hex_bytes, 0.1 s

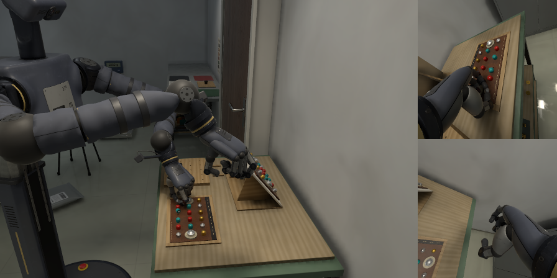R 50 370 640, 0 100 0, 98 0 -20, 28, tips 16 17 107, 16 77 108, 6 43 74, -10 40 66, -21 39 59. L -98 613 893, 1 100 -1, -67 1 74, 3, tips 16 -34 105, 18 -58 107, 7 -45 63, -10 -43 56, -22 -42 50. Base. Camera 625, 0 39 92, 100 -1 0

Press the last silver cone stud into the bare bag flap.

800800800800800800B45800800800800800800800800800800800800800800800800800800800800800FFF800800800800800800800800800800800800800800800800800800
